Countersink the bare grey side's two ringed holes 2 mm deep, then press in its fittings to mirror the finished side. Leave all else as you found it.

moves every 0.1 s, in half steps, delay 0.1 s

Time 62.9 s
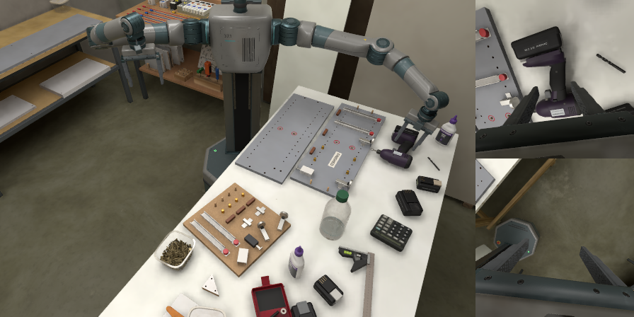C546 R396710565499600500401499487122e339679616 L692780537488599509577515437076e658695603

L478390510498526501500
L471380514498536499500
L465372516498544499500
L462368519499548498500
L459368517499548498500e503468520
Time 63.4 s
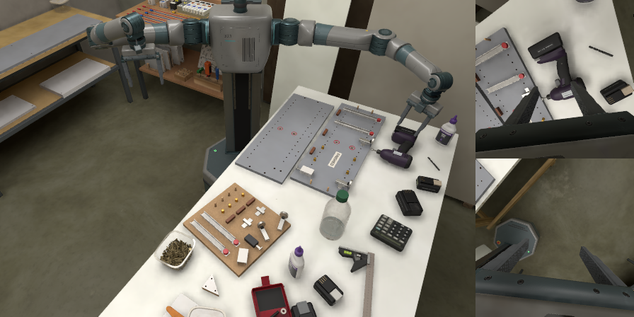C546 R396710565499600500401499487122e339679616 L688757539490599510563514423076e662688611

L455374518499550498500e502466516
L449382520499550498500e502470514
L434402522500552500500e502484516
L417426523498552501500
L397454524498552501500
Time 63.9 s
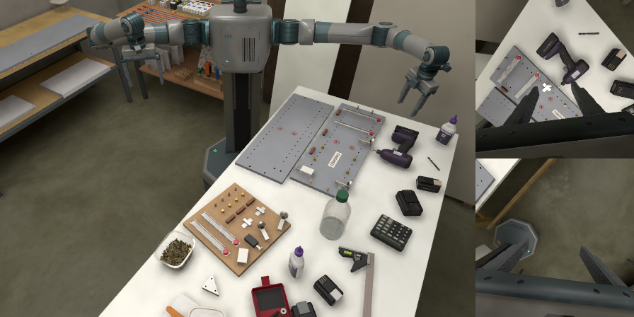C546 R396710565499600500401499487122e339679616 L678731543496599511531512406076e663682617

L380476524498552501500
L370490525498552501500
L364496525499552502500
L361498523499552502500
L361500521499552502500
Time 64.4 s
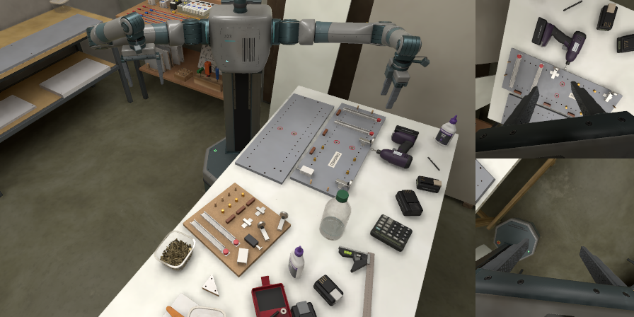C546 R396710565499600500401499487122e339679616 L654725547501600510493510401076e664684621

L359500522499552502500
L358500520499552504500e489480468
L358500520499552504500
L360500519499552504500
L358500520499550504500
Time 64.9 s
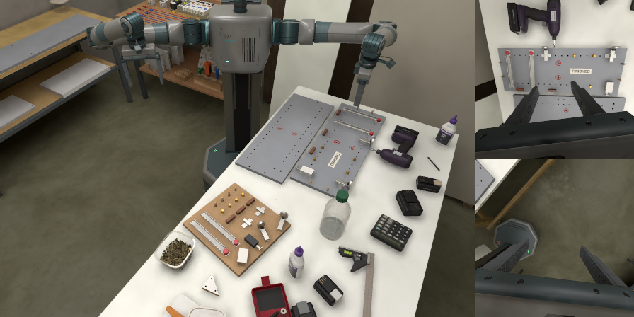C546 R396710565499600500401499487122e339679616 L625725551505600507456508411076e663681617

L358500520499550504500
L358502520499550504500
L358502520501550504500e461464417
L358502520501548504500
L358500520501548504500
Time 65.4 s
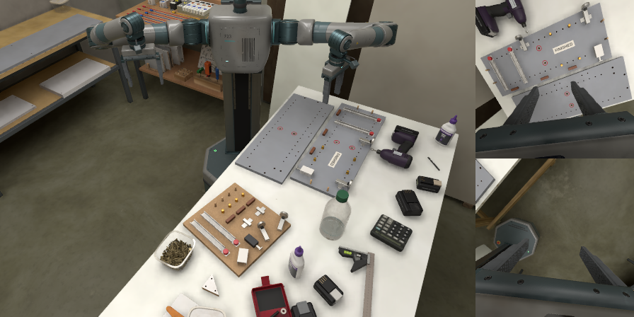C546 R396710565499600500401499487122e339679616 L593725555506600503424507436076e655674599

L358500520499548504500
L358500520500548506500
L356500520500548506500e416460398
L357500522502548506500
L359500524501548504500
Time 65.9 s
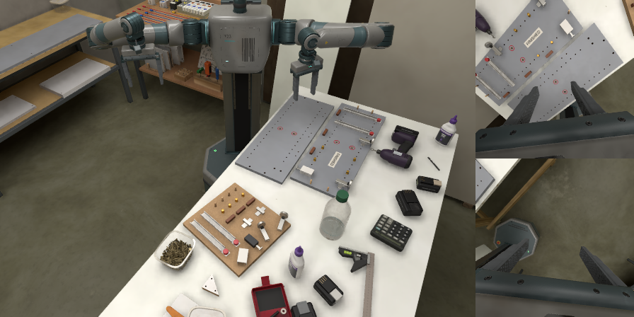C546 R396710565499600500401499487122e339679616 L566725558505600501407505463076e643667582

L359500524501548504500
L359500524502548506500
L360500526502548506500
L362500525502546506500
L362500527501546504500
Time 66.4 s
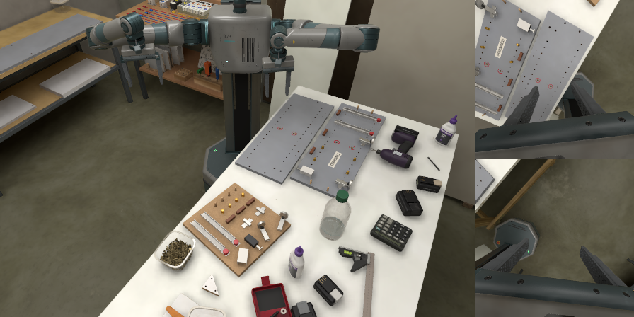C546 R396710565499600500401499487122e339679616 L537725562504600500400504498076e619660562

L364500527501546504500e358484437
L364498527501548504500
L369498527499546504500
L379498527499542504500
L416498519499528504500
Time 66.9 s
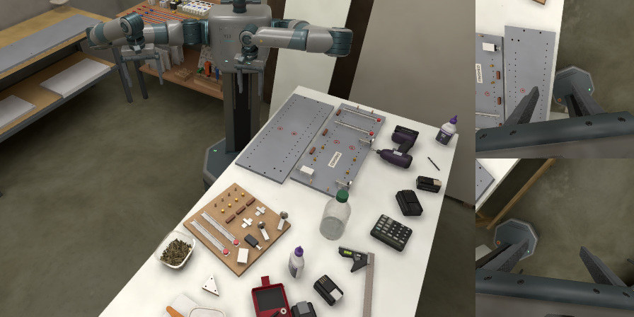C546 R396710565499600500401499487122e339679616 L505725568502600499406502535076e583656547

hold
L489498505501506502500
L503500503501502502500
hold
hold
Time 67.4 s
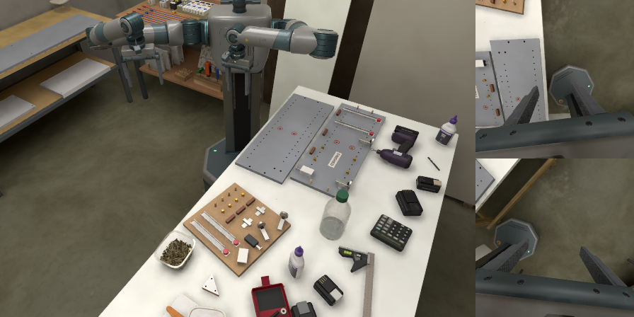C546 R396710565499600500401499487122e339678616 L497725569500600499410501544076e577656545

hold
hold
L504500501
hold
hold
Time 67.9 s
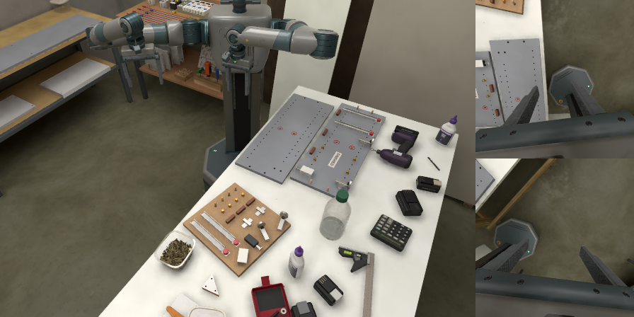C546 R396710565500600500401500487122e339679616 L497725569500600500410500544076e578657545

hold
hold
L477498508500508500500
L458498512500516500500
L458498512500516500500
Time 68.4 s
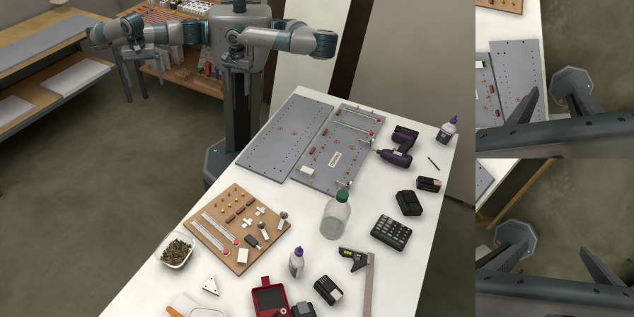C546 R396710565499600500401499487122e339679616 L494725570500600500412500547076e574657545

hold
L493500504
hold
hold
hold
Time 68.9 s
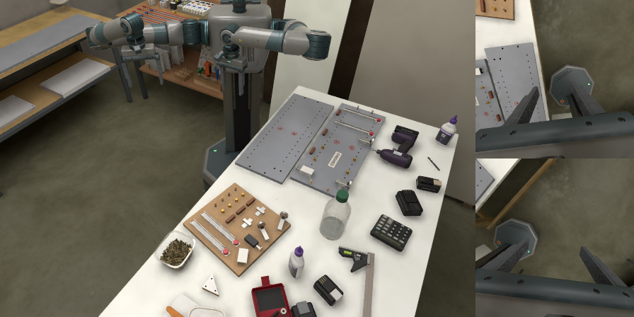C546 R396710565499600500401499487122e339679616 L490725571500600500414500551076e571657544

B501498502
B506493508
B512486517
B519479526
L499500496 B525472533
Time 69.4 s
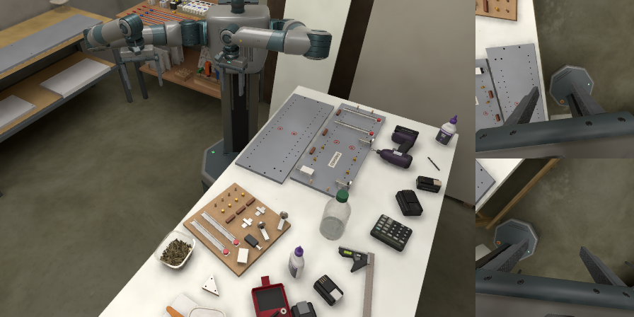C546 R396710559499600500401499484122e338679610 L490725568500600499412500548076e570657544

B530466540
B535461547
B539457553
B542454557
B544452560
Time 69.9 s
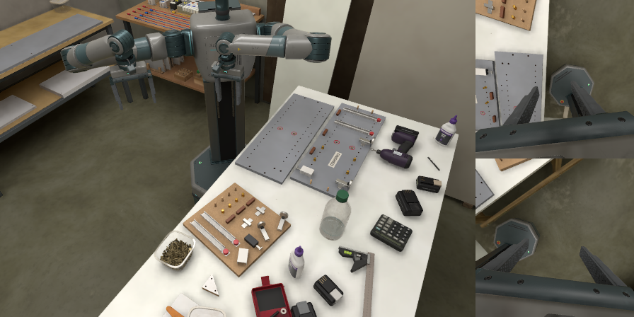C546 R395710523500600500406500467122e330679567 L486725548500600500405500532076e570657539

B546450561
B546450562
B545451561
B544453558
B541456554
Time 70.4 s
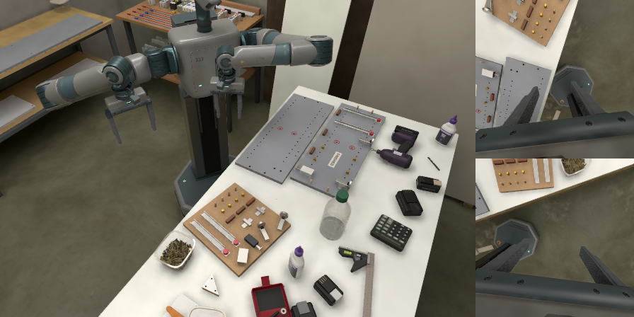C546 R405710473500600500417500444122e332678493 L487725520500600500400500507076e571657533

B537460550
B532464545
B527469538
B521476530
B515483521
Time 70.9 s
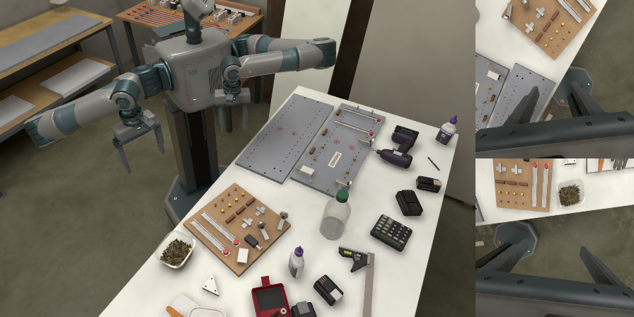C546 R418710445500600500426500432122e341678458 L492725504500600500400500492076e572657530

B509489512
B503495505
B500494506
B500487512
B501478520
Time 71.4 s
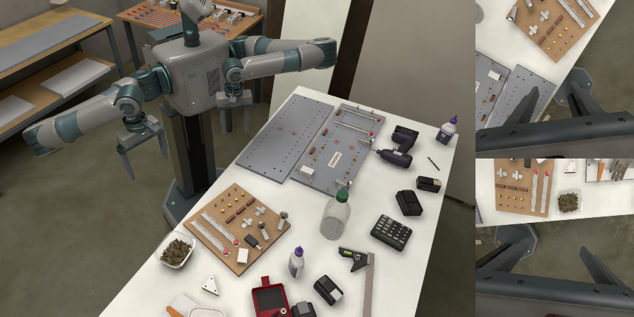C546 R421710440499600499429499429122e345678446 L493725502500600500401500487076e572657529

B501470527
B502462534
B502455540
B503449545
B503445550
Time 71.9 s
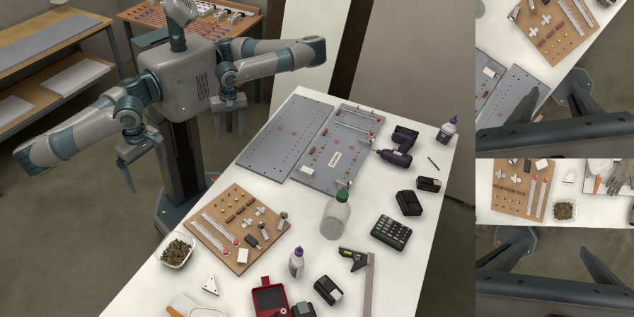C546 R424710425500600500439500421122e347679425 L487725495500600500403500475076e564657533

B504442553
B504439556
B504437557
B504436558
B504437557
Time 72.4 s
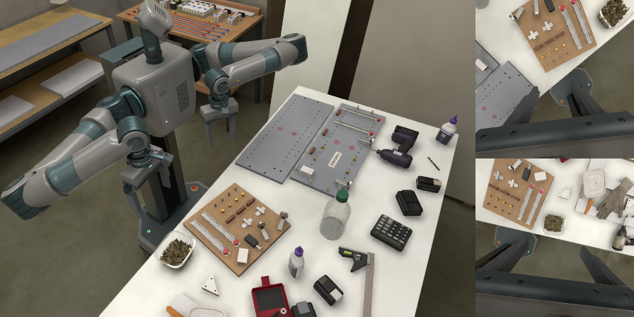C546 R433710400500600500458500409122e360679379 L478725483500600500411500454076e543657538

B504439556
B504442553
B504446550
B503451545
B502457539
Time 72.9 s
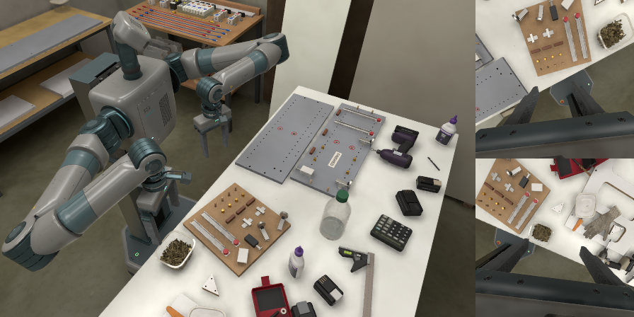C546 R446710381500600500477500403122e379678347 L474725472500600500422500437076e527657538

B502464533
B501471527
B500479519
B500487512
hold
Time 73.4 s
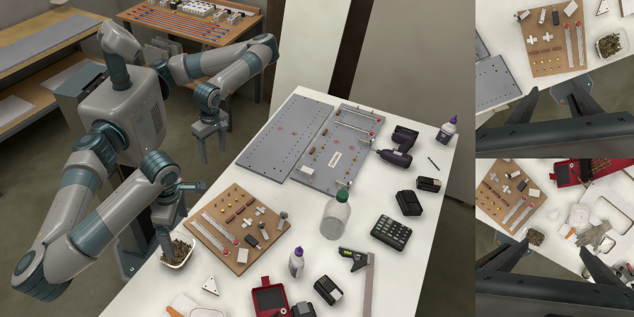C546 R453710374500600500486500401122e388678334 L473725466500600500428500431076e520657537

hold
L499500504500500500460 B500500500
L498510501500500500460
L497526497500500500469
L495554497
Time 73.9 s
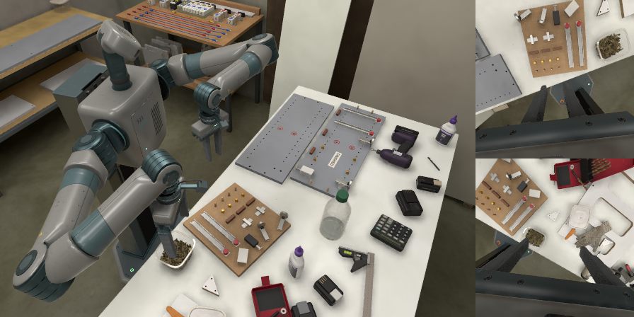C546 R454710374500600499486499401122e389678333 L473726466500600500429500430036e519657537

L496580499
L496608499
L496626499
L497636497
L495638495
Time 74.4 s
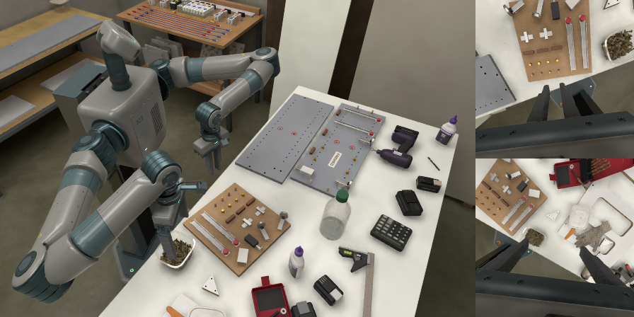C546 R454710374500600500486500401122e389679333 L472747465500600500429500430024e522669533

L494638493498498501500
L492634494
L494622491
L491606488e493576475
L492580488
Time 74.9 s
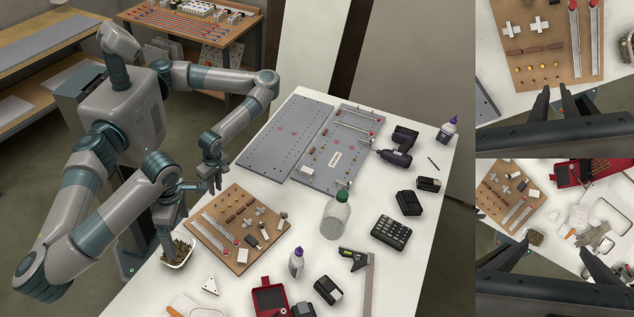C546 R453710374500600500486500401122e389679333 L471775463499600500429500429024e523690529

L492556488
L496530493
L498514499
hold
hold
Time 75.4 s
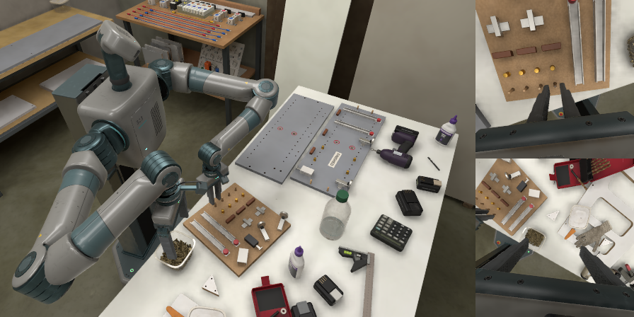C546 R453710374500600500486500401122e389679333 L470785461500600500429500429024e522698526

hold
L498508501
L498520501
L498532501
L498536501
L499532502
